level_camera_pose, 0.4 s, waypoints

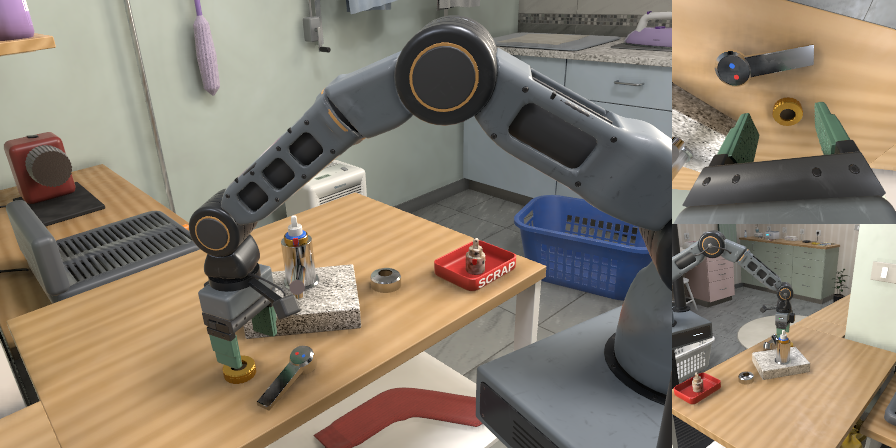R -167 480 672, 1 100 0, -52 0 -86, 70. Camera 546, -3 42 91, 100 8 0
R458620418501600500448500414070

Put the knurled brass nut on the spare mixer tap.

R453633421500600500451500413070
